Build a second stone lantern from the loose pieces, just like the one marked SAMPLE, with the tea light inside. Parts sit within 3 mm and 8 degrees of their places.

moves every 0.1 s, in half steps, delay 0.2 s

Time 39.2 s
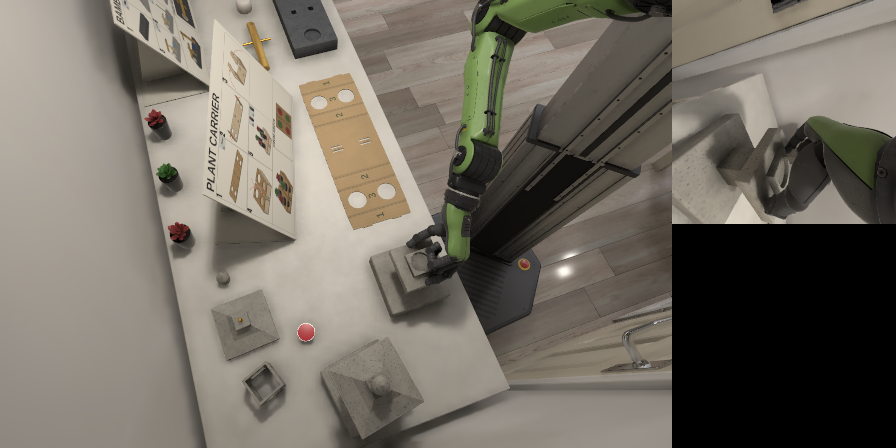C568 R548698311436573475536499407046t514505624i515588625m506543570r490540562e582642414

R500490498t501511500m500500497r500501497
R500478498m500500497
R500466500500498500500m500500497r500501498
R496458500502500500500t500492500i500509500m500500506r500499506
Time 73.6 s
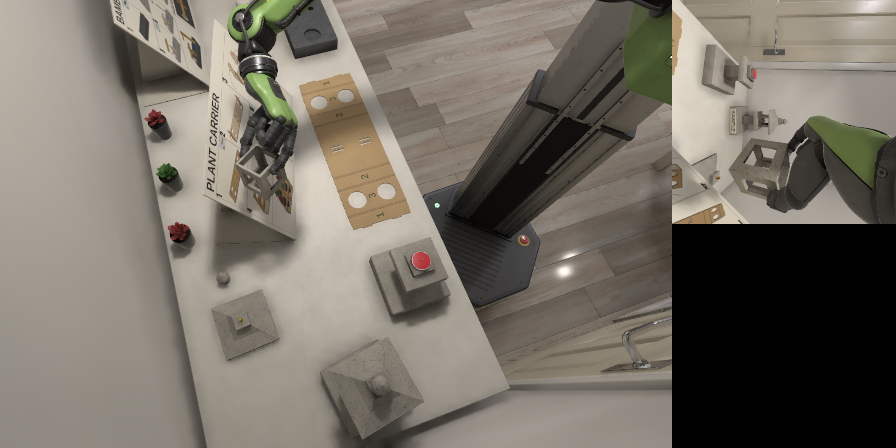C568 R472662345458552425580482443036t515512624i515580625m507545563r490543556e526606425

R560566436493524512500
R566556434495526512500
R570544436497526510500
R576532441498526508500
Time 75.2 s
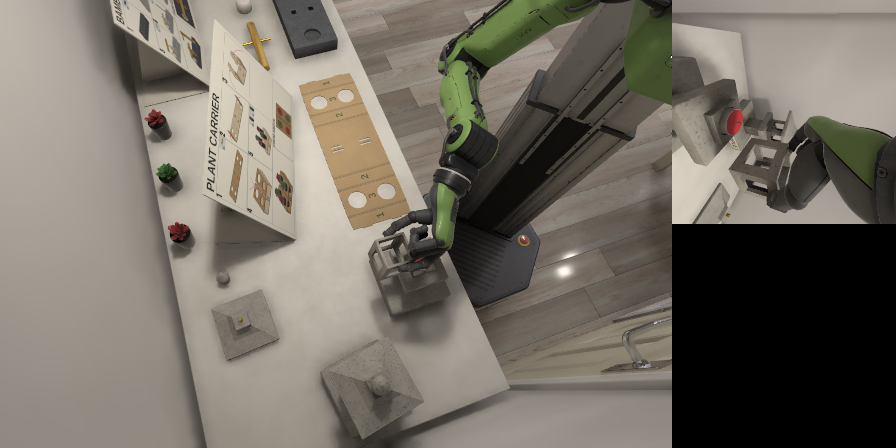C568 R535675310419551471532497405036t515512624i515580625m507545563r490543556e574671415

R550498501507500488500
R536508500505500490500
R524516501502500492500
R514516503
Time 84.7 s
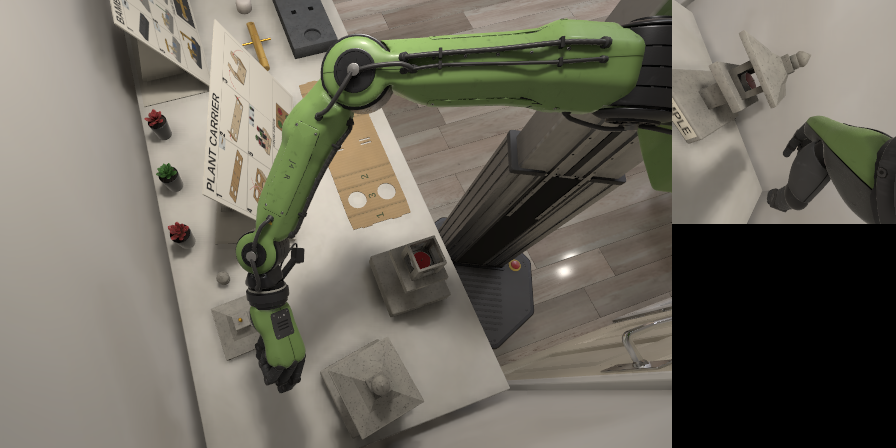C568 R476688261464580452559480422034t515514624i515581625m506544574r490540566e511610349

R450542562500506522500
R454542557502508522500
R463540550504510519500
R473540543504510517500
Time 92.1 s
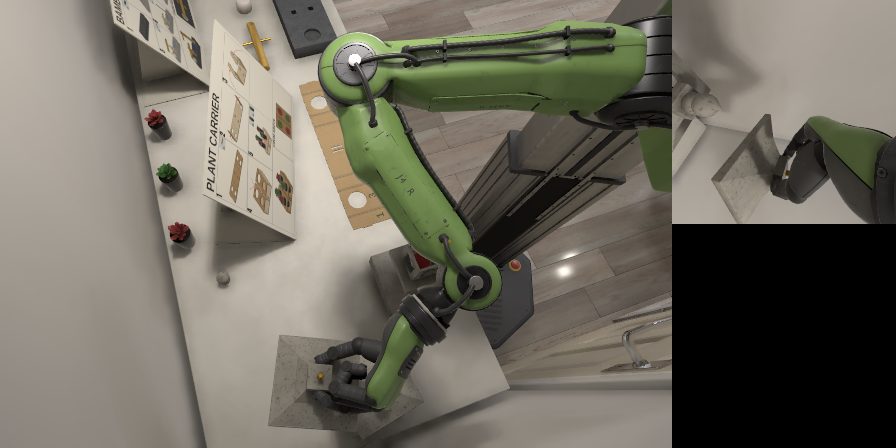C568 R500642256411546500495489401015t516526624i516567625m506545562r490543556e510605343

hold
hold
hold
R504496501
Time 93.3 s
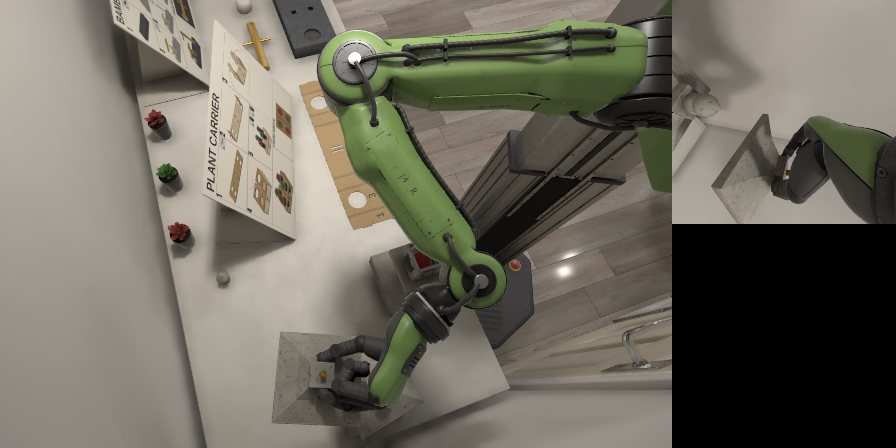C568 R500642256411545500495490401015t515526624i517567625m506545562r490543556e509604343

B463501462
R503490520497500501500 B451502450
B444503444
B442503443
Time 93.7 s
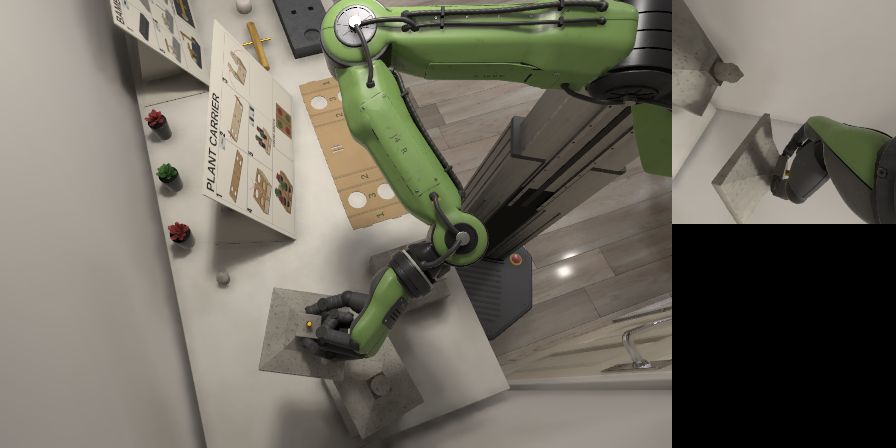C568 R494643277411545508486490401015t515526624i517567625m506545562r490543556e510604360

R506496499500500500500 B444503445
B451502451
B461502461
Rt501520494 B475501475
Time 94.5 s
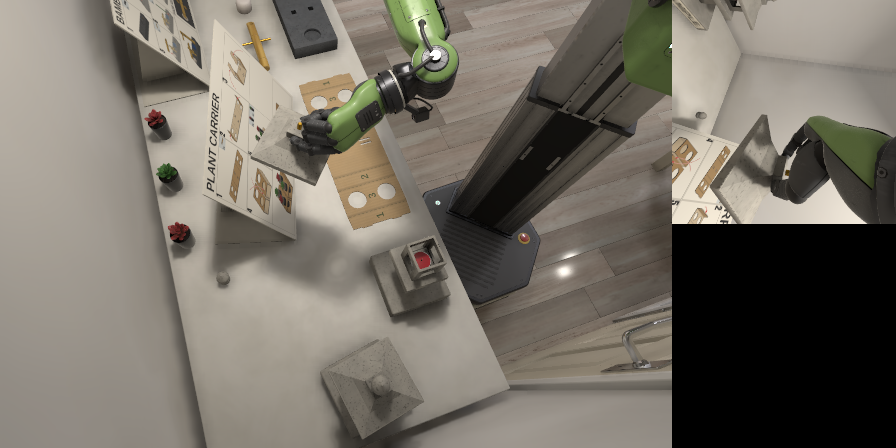C568 R490642348415545528464489407015t515526624i517567625m506545562r490543556e525602426

hold
R506494508
hold
hold
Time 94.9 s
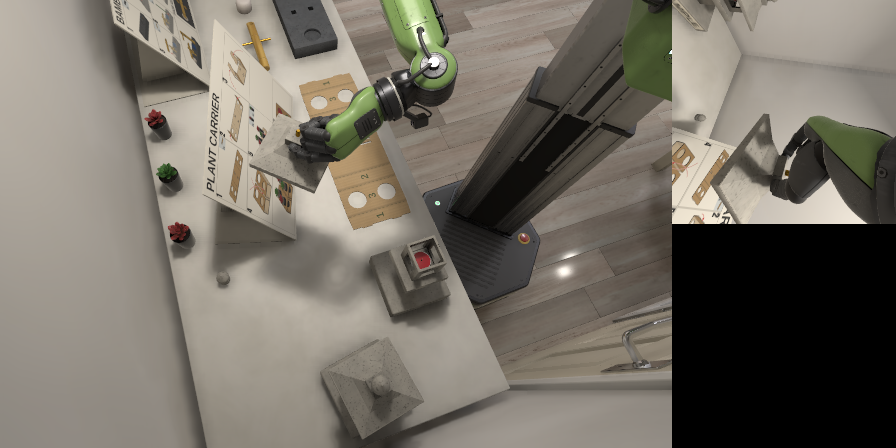C568 R489642347415545528464489407015t516526624i517567625m506545562r490543556e525603426

hold
hold
R512502499500498498500
R522512493500492494500
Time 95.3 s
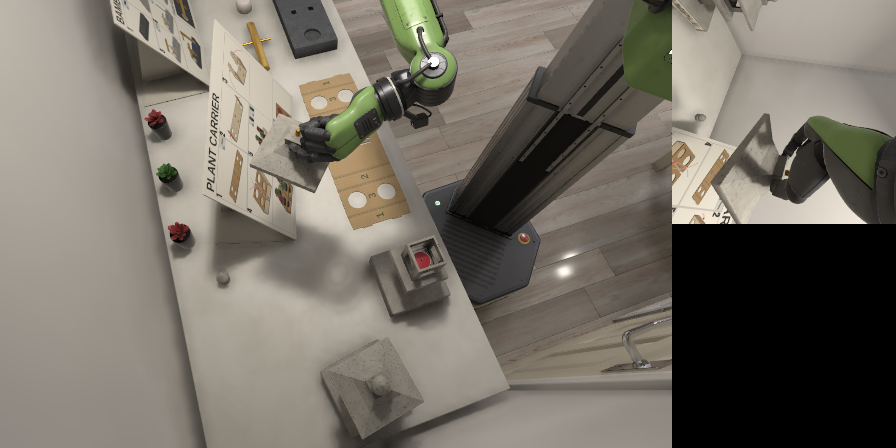C568 R489642346415545528464489407015t516526624i517567625m506545562r490543556e525604426

R541526480501484490500
R558536469503478486500
R572540460501474486500
R583538455501468488500
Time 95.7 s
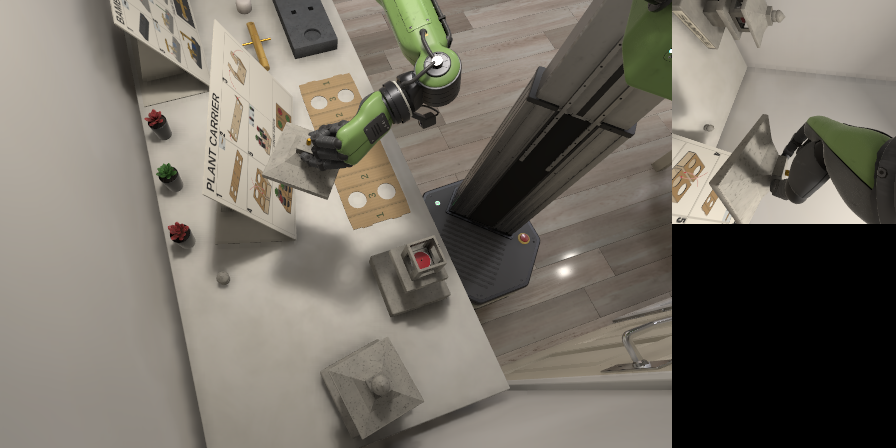C568 R495647344416550521471492405015t516526624i517567625m506545562r490543556e527610428

R587530449500466492500
R589526447498468494500
R589520447498468496500
R591518447500468500500
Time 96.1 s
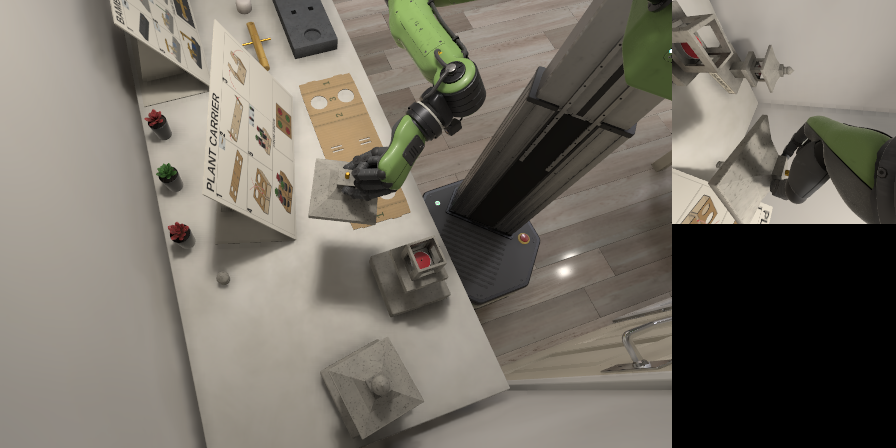C568 R512655333418557503493494400015t516526624i517567625m506545562r490543556e538638427

R591514451500470502500
R591514455500470504500
R582512463500474506500
R574514470500478506500
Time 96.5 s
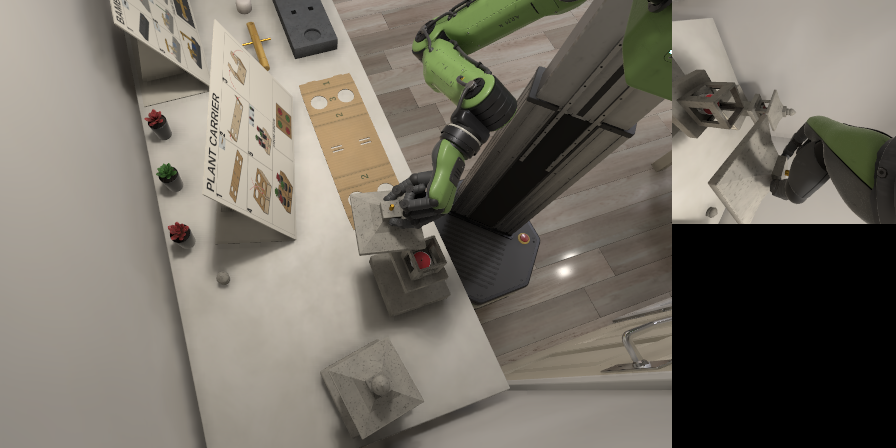C568 R533660320420557482518494402015t516526624i517567625m506545562r490543556e565667415

R563516480500482504500
R553518485500486504500
R541518492498490504500
R530520498498492502500
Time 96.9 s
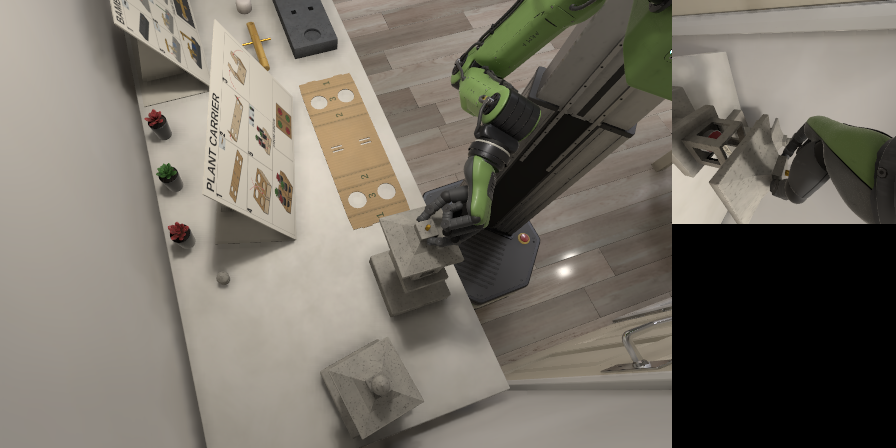C568 R545663314421554472531495405015t516526624i517567625m506545562r490543556e582675410

R518514501498496502500
R510508503496498500500
hold
hold
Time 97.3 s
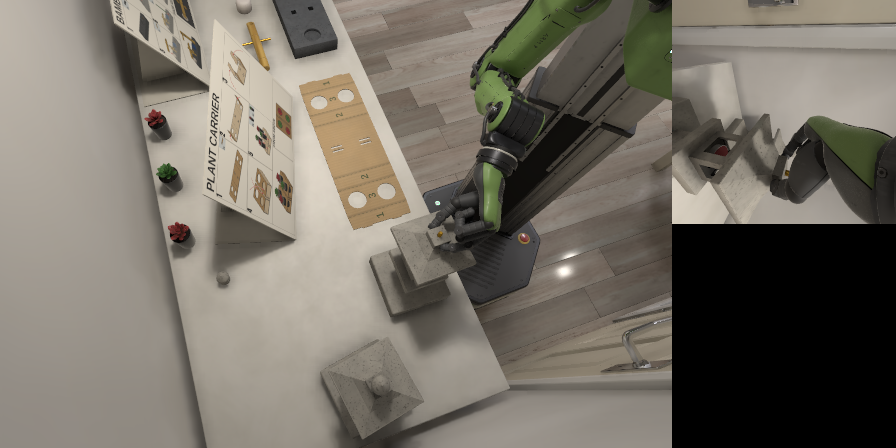C568 R550667314421552467535494407015t516526624i517567625m506545562r490543556e593677412

hold
R502502500498500500500
R498506500496500498500
R496508500494500498500
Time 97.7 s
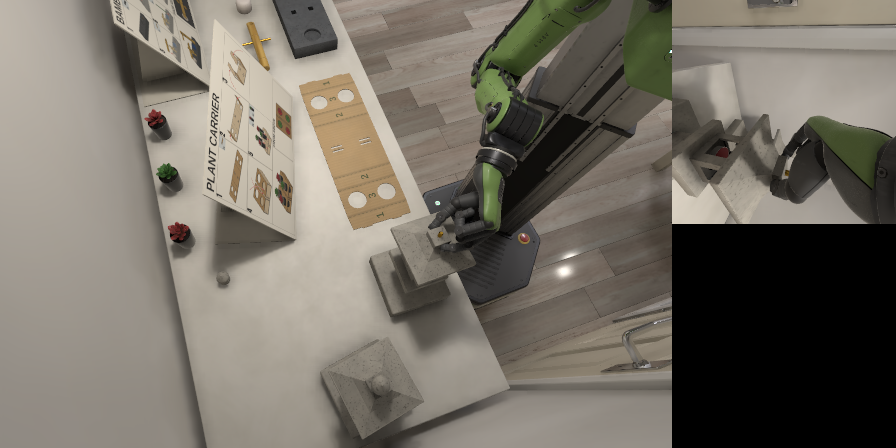C568 R551667314422552466535493407015t516526624i517567625m506545562r490543556e594677413

R498508500494500500500t501521494i501480493
R500510500496500500500
R502510500
R500506498498500500500
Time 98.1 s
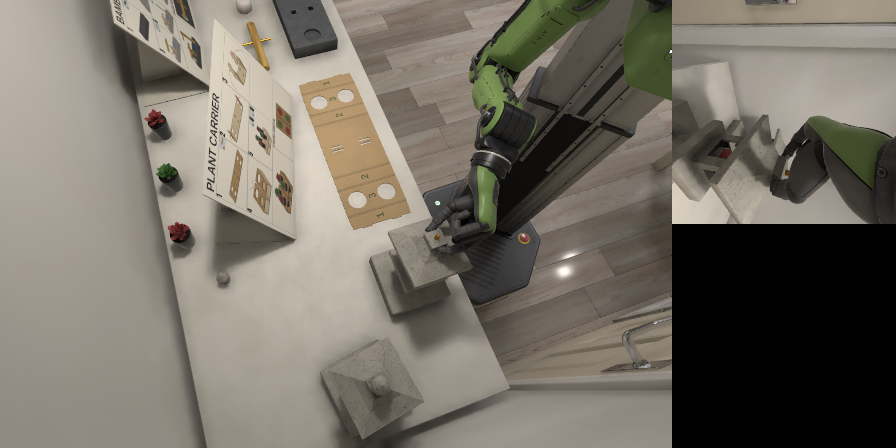C568 R550670313422552465535489407015t517526624i516567625m506545562r490543556e593676416

R498504494
R498500494
R498500494
R500500496502500500500
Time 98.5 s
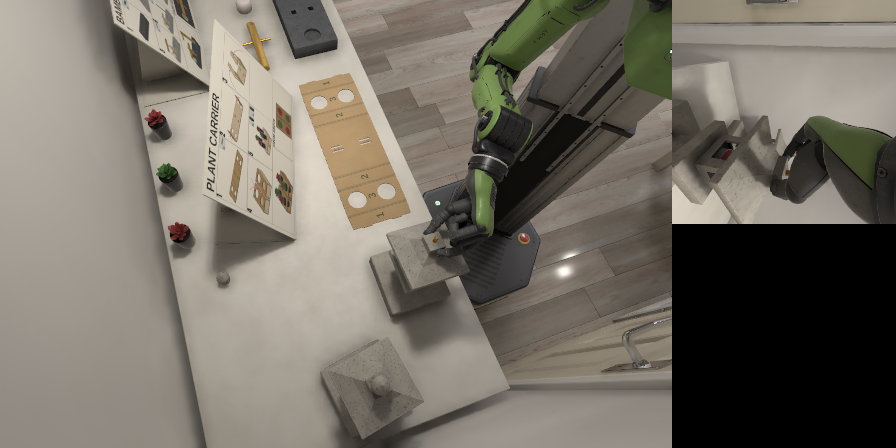C568 R549672312423552464535488407015t516526624i516567625m506545562r490543556e593676416

R504502496504500500500
R504502496506502498500
R502502496508502496500
R502502496510502499500
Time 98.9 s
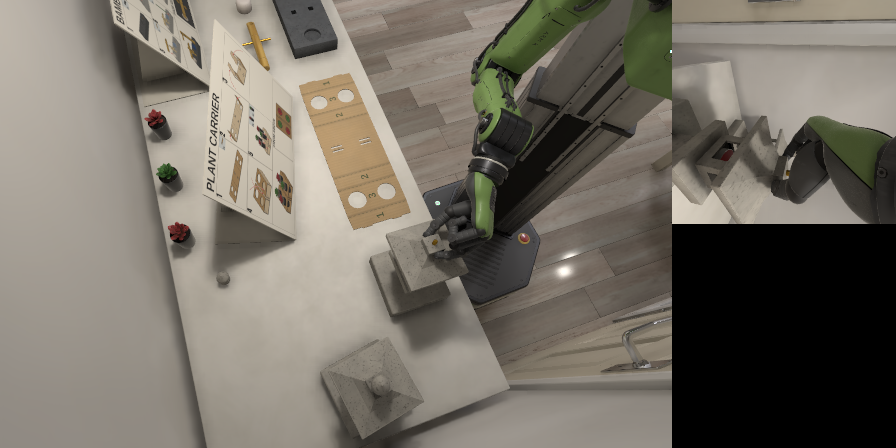C568 R549672312422553466535491407015t515526624i516567625m506545562r490543556e594677414

R504502498510500499500
R504500500506500498500
hold
hold
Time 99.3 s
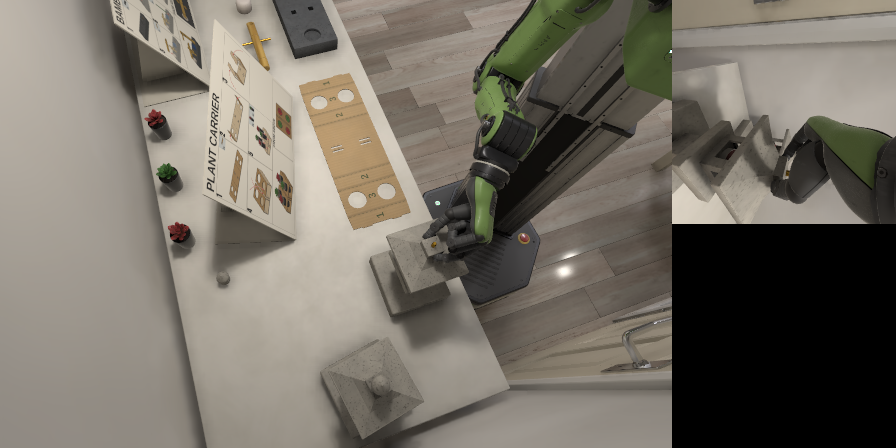C568 R549673311423557471534497406015t515526624i516567625m506545562r490543556e595678409

R500502500t502516496i502485495
Rt501505499i501495499
Rt500499500i500501500
Rt500498500i500502500
Rt500497500i500503500
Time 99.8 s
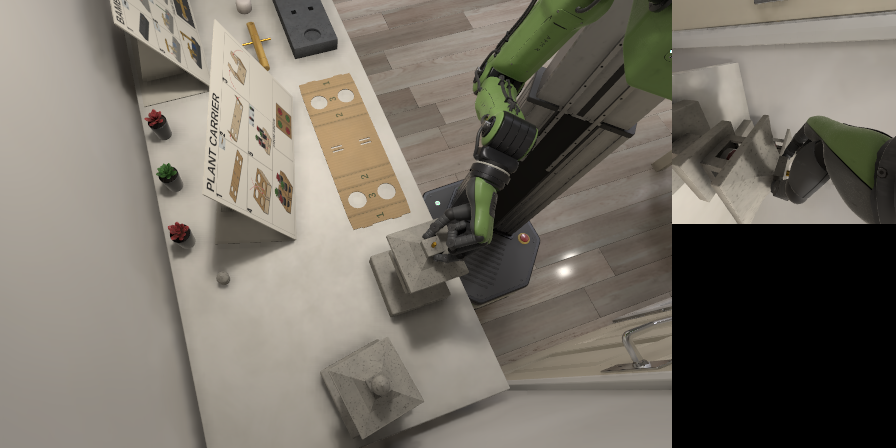C568 R549674311423557471534497406016t515525624i516567625m506545562r490543556e594678409

Rt500496500i500504500
Rt500490500i499510500m500499505r500498504
Rm500498507r500497506
Rm500499508r500497507
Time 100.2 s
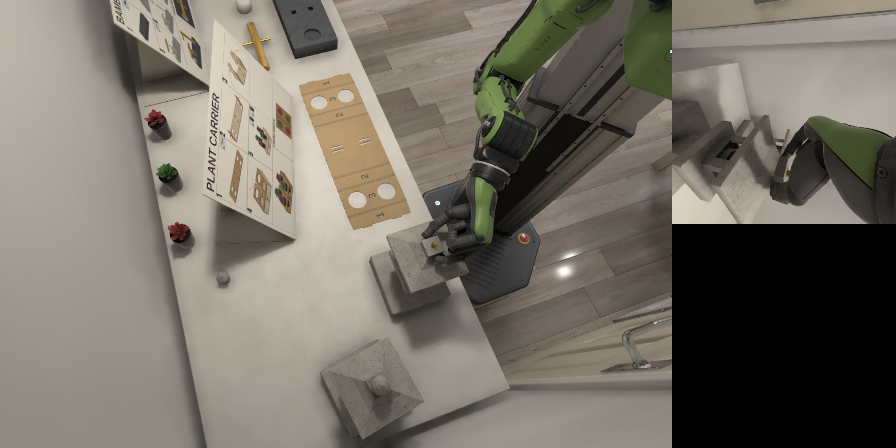C568 R549674311423557471534497406023t515521624i516572625m506545563r490543556e595678409

Ri500502500m500500506r500499505
Rm500500504r500500504
Rm500500503
R502498500
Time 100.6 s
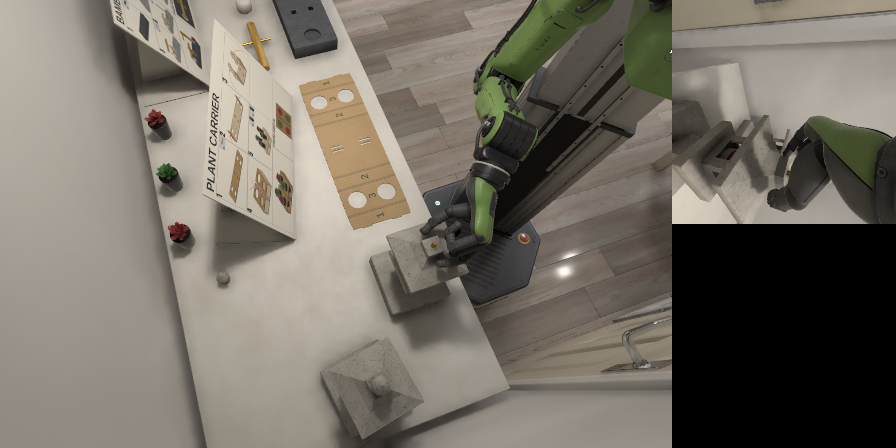C568 R549674311423557471534497406034t515513624i515580625m506543572r490540564e595678409

R502490498
R502482498
R502472498500500500500
R498464498500502500500
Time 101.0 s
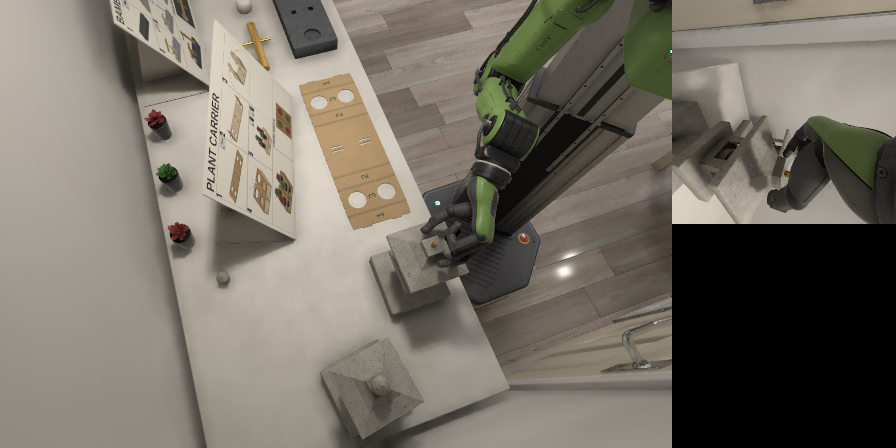C568 R549672311423557471534497406034t515513624i515580625m506543574r490540566e595678408

R488458493504504500500
R475458487508506500500t500501500i500499500
R453474479512510501500t500506500i500495500m500500499r500500499
R431494474516512499500t500501500i500499500m499500500r500500501
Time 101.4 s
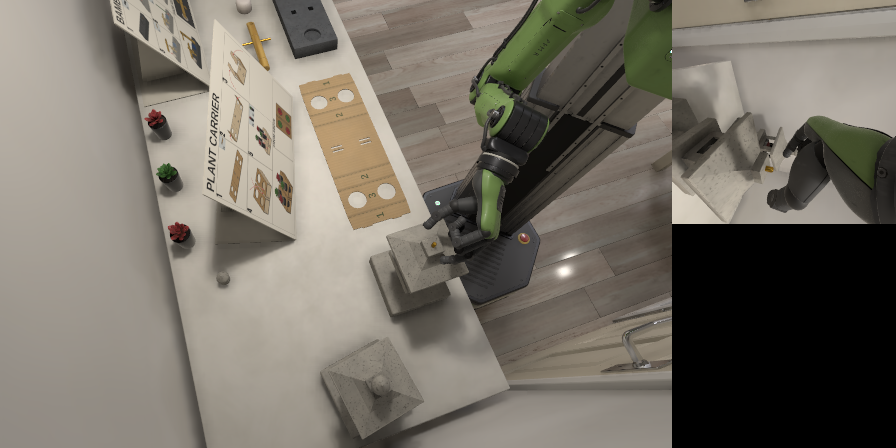C568 R548664310422557473532499405034t515513624i515580625m506543574r490540566e592678402

R415504473516516499500t501500500r500500501
R407504477514520499500t500499500m500500501
R399502480512522499500
R395500486512524499500
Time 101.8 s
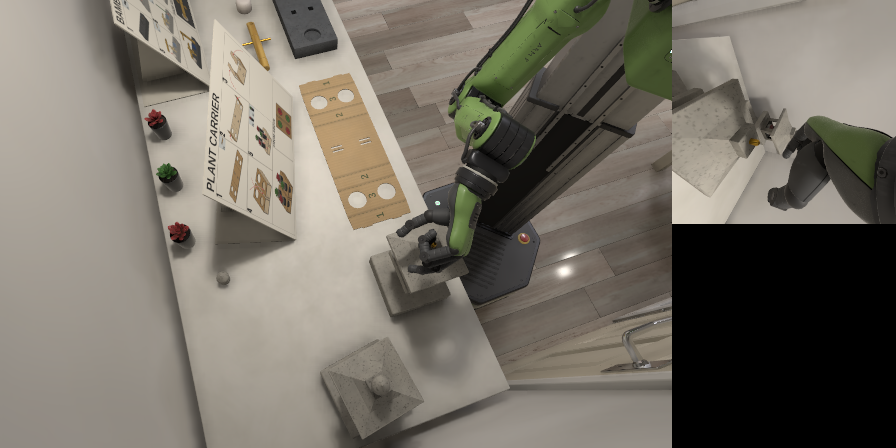C568 R530663305420560491520511403031t515515624i515578625m506543574r490540566e574674388

R390498492510526499500
R390496498508526498500
R390494504504528498500
R391492510502528496500
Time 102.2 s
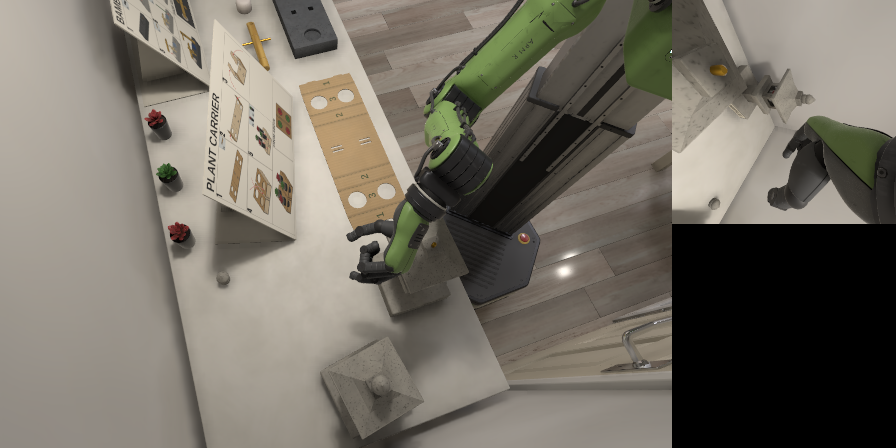C568 R506663303422561511501518402031t515515624i515578625m506543575r490540566e559665380

R391494516500530496500
R393498520498530496500
R401504520496528496500
R411508521496524496500
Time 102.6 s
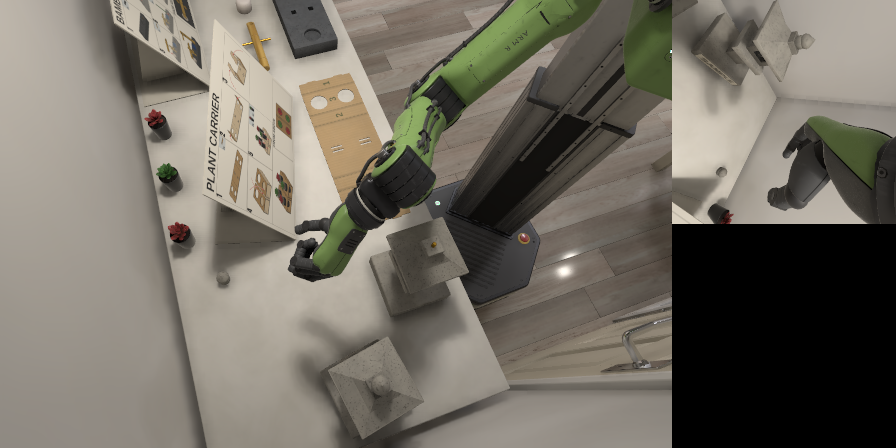C568 R483662306428564528480520404031t515515624i515578625m506543575r490540566e548655375

R435510516496518496500
R461508508496512498500
R484504503
hold
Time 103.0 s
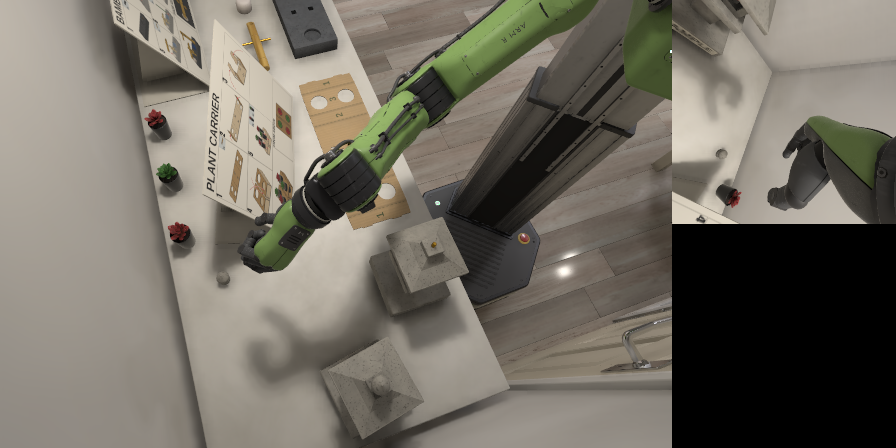C568 R469664310435567536467519407031t515515624i515578625m506543575r490540566e543650373

hold
hold
hold
hold
R500502498
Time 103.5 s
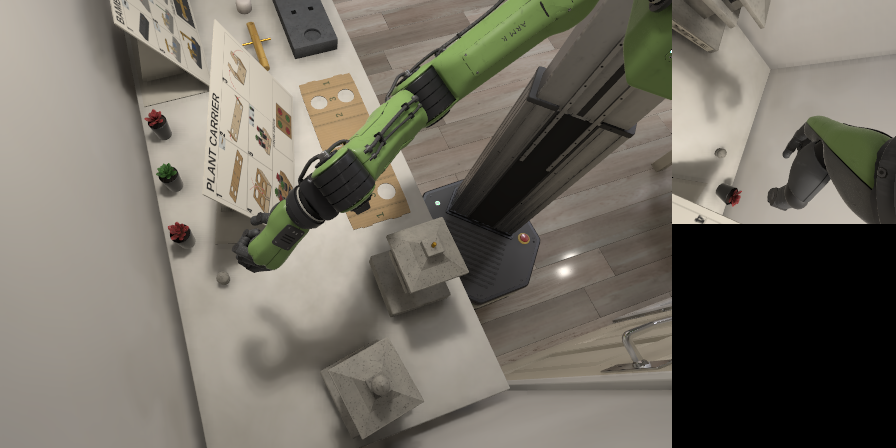C568 R468664310435567536466518407031t515515624i515578625m506543575r490540566e543649373

hold
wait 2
R500502500
R500510500e500512500
R500524500e500524500
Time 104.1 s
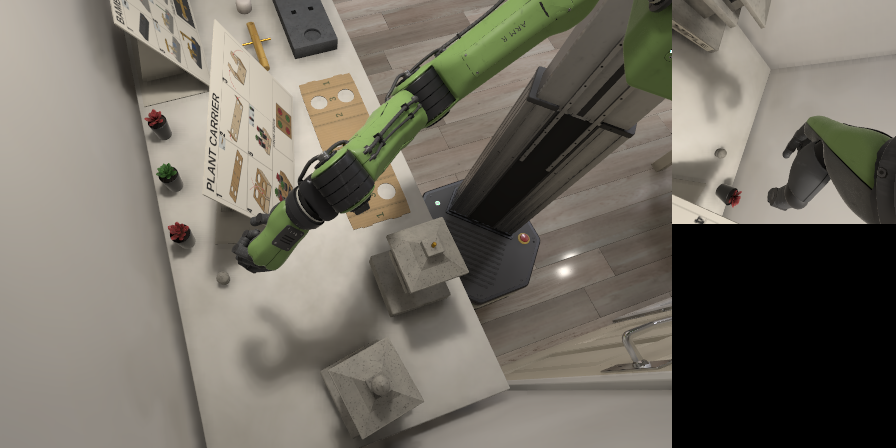C568 R468665310435567536467518407031t515515624i515578625m506543575r490540566e543649373

R500536498e500536500
R500544498e500542500
R500554498e502548502
R500556500e502548502
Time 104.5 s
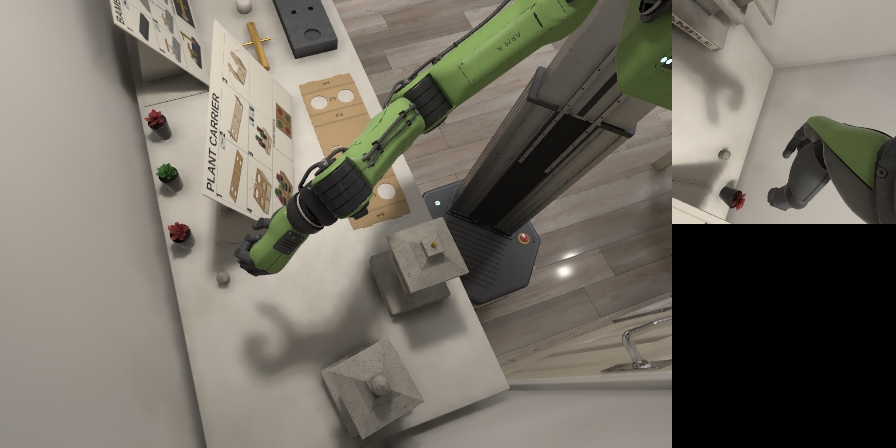C568 R468671310435567536467518407031t515515624i515578625m506543575r490540566e543654373

R502548500e500546502
R502544500e500544500
R500542500e500544500
R500544498e500544500
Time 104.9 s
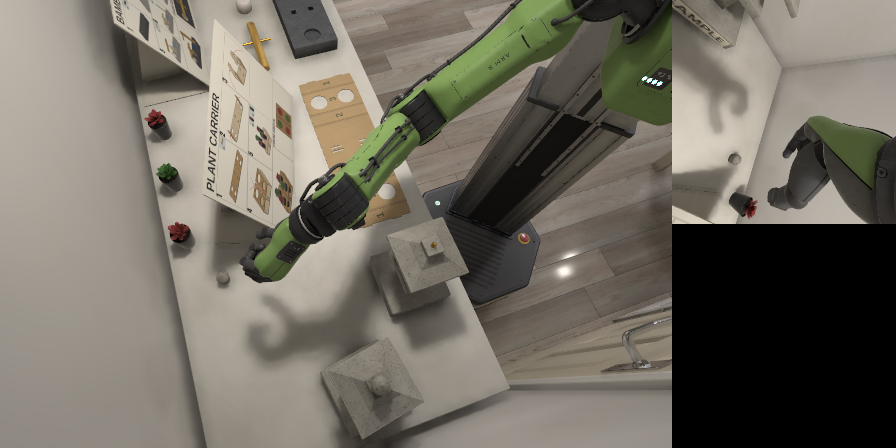C568 R468682310435567536467518407031t515515624i515578625m506543575r490540566e543664373

R500546498e500544500
R500546498e500544500
R502544500e500544500
R502544500e500544500
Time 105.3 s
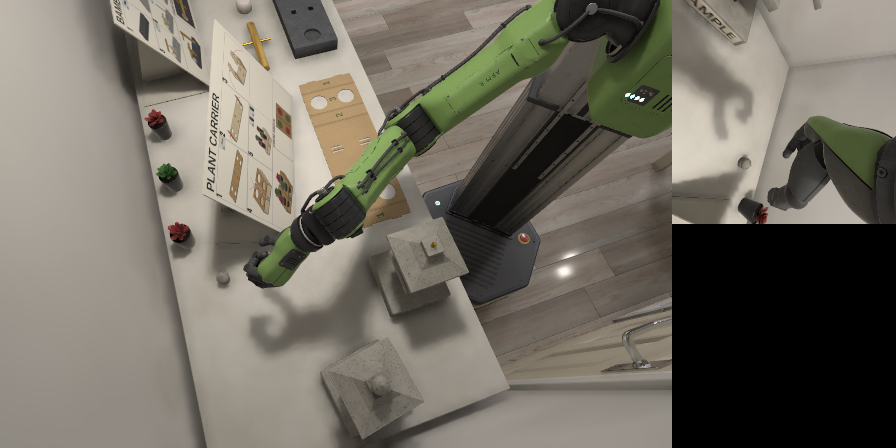C568 R468692310435567536467518407031t515515624i515578625m506543575r490540566e543674373

R500544500e500544500
R500540500e500542500
R500532500e498540498
R500522498e498530498
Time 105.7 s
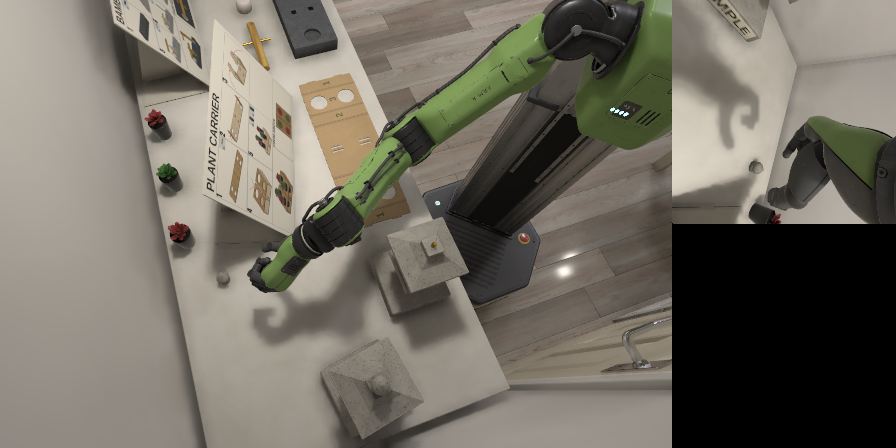C568 R468702310435567536467518407031t515515624i515578625m506543575r490540566e543684373

hold
R502502500
hold
hold
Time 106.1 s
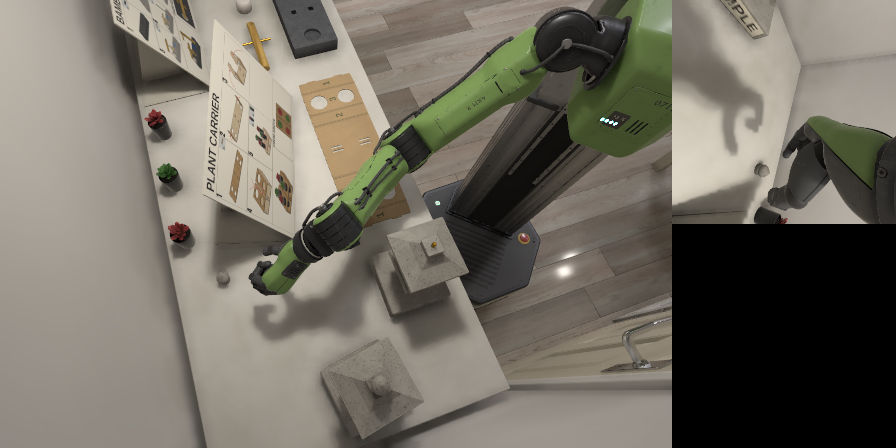C568 R468706310435567536467518407031t515515624i515578625m506543575r490540566e543690372

hold
R488506499496504500500
R474512499494506498500
R452516497490510499500
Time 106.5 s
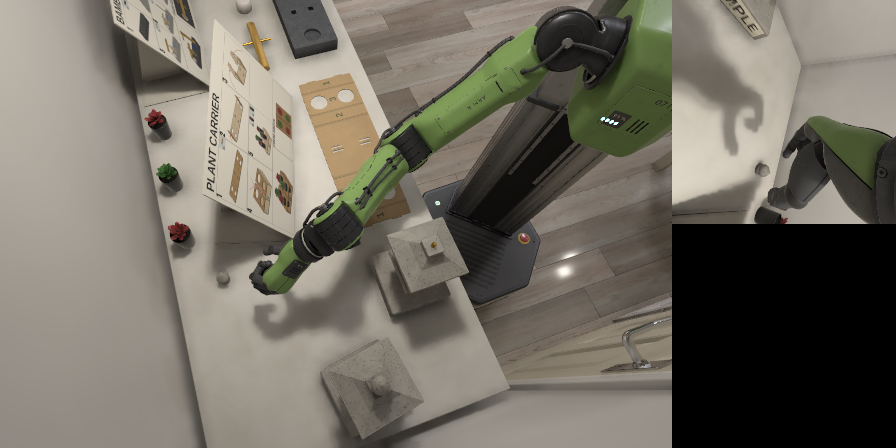C568 R468706310435567536466517407031t515515624i515578625m506543575r490540566e543690373

R432516496486512501500
R426516498486508503500
R430514498486506505500
R442520499488502507500
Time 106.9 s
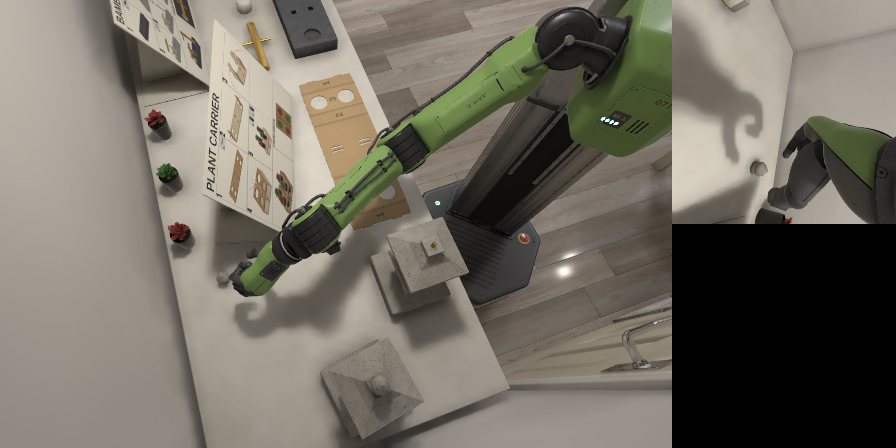C568 R456709310439571535460510409031t515515624i515578625m506543575r490540567e541686370

R456528500490498507500
R474532499
R488530499498498502500
R498522500498498502500
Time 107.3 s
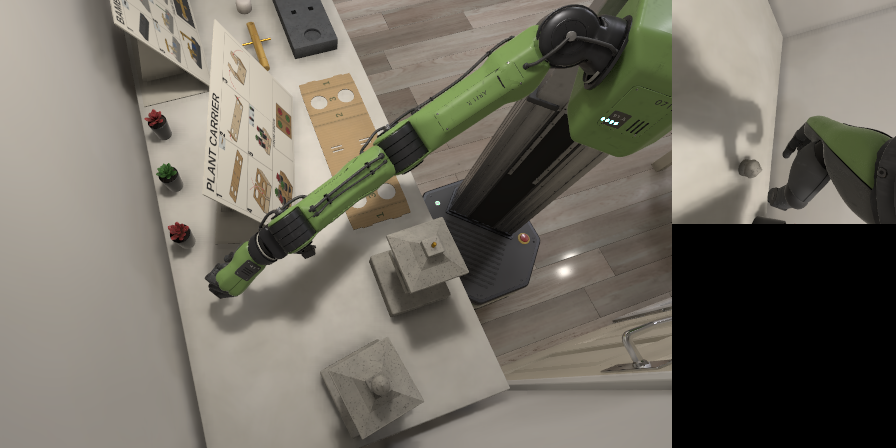C568 R444715309436571530458501409031t515515624i515578625m506543575r490540567e538681366

R500514500
hold
hold
hold
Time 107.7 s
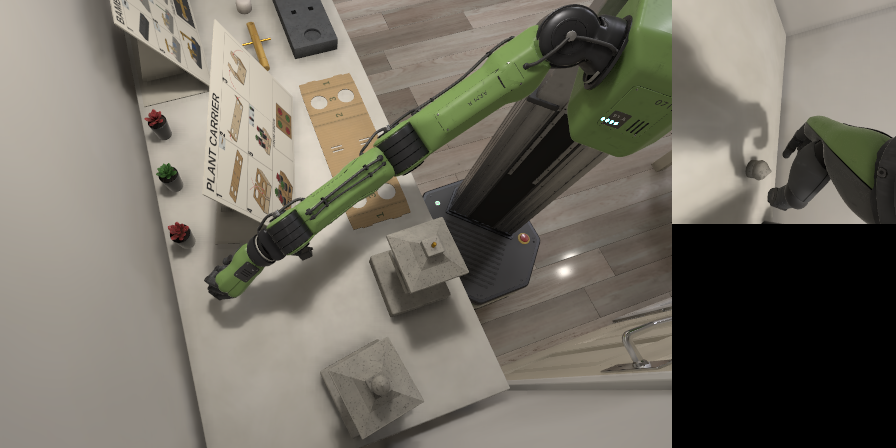C568 R443719309435571529459500409031t515515624i515578625m506543575r490540567e538681366

R502504500
R502508500
R502516502502498500500
R504522502
R504526502500498500500
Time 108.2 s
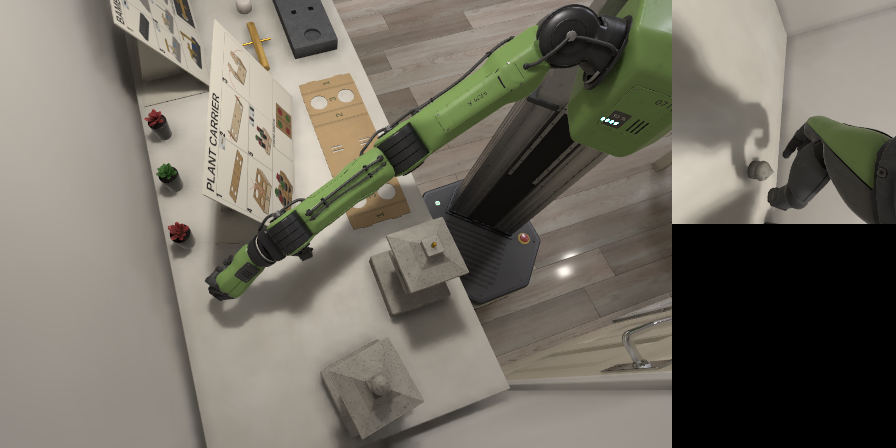C568 R443720309435571529460500409031t515515624i515578625m506543575r490540567e538681366

R502526502
R500524500500498500500
R500522500
R500516500
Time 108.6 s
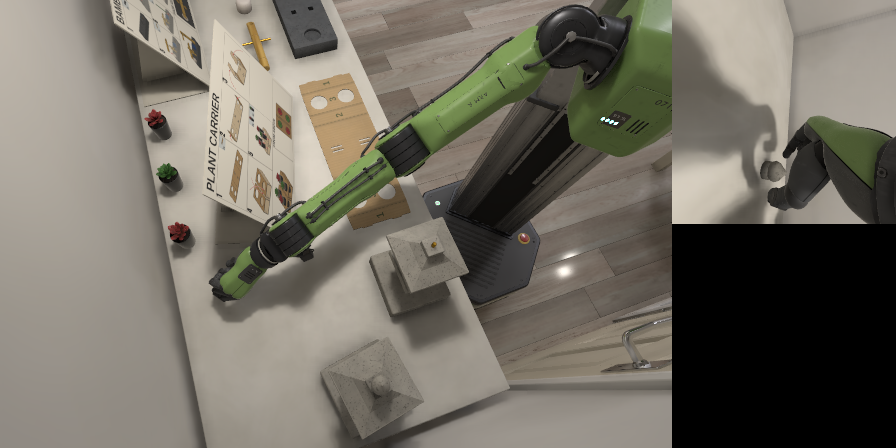C568 R444726310435571528461500408031t515515624i515578625m506543575r490540567e539682366

R500512500t500504500i500496500
R500508500500500500500t500512500i500488500
Rt500512500
R500502498t500511500i500488500
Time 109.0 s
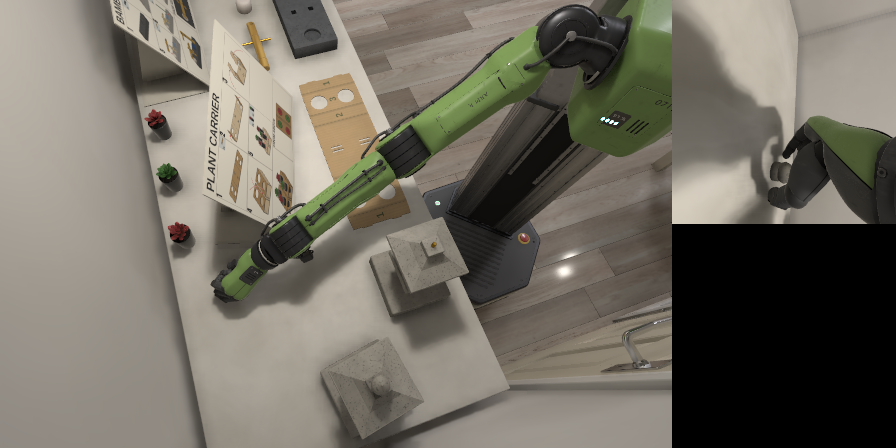C568 R444729310435571527462500408028t515517624i515576625m506543575r490540567e539681365

Rt500508500i500495500
R502500500t500498500
R502500500500500500500t501503499i501495499m500500499r500500499
Rt501509497i501489497m500500497r500500497
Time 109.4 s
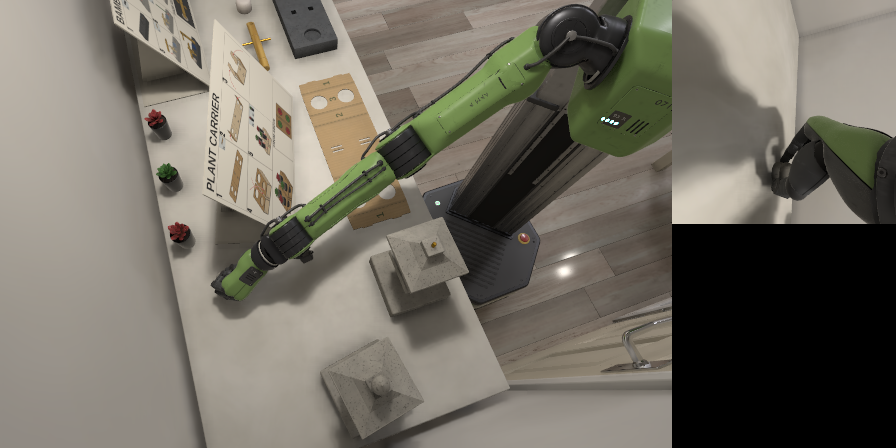C568 R444729310435571527462500408012t515528625i515566626m506543575r490540567e539681364

Rt502514496i502486496
R500500500m500500497r500500497
Rt501514496i502486495m500500497r500500497
Ri502486496m500500497r500500497
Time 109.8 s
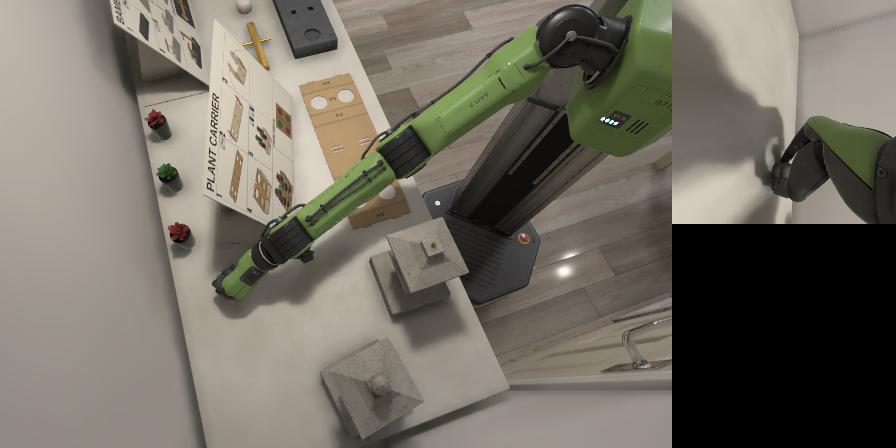C568 R444729310435571527462500408010t515528624i515564625m506543572r490540564e539681364

Rm500500497r500500497
hold
Rt501512497i502488496m500500497r500501497
R500498500t500507499i501492498m500500497
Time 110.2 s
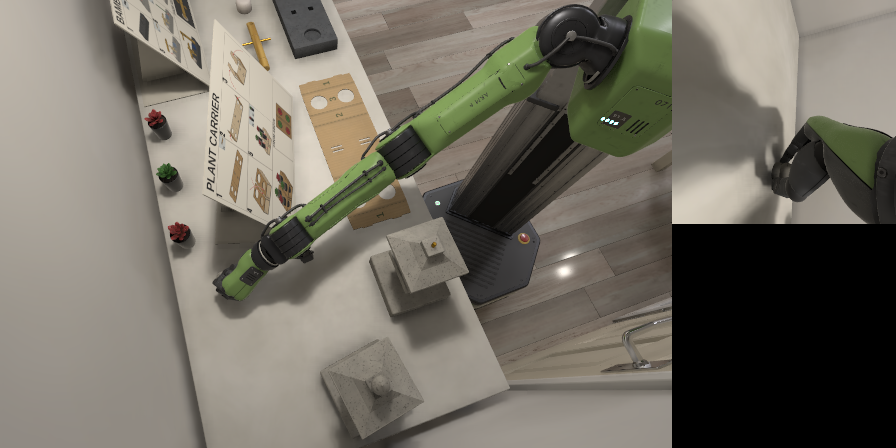C568 R444729310435571527462500408010t515529624i515564625m506544568r490540560e539681364

R500494500t500506499i501494499m500500497
R500486500m500501498r500501499
R500478500500502500500i501494498m500501500r500501500
R500472500
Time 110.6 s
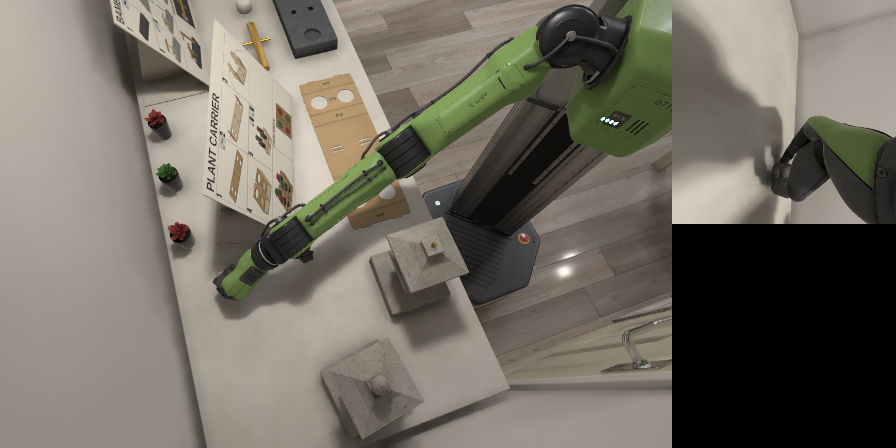C568 R444729310435571527462500408011t515528624i515564626m507544565r490541557e539681364

R500470500
R500478500500500502500
R502486500500500500500
hold
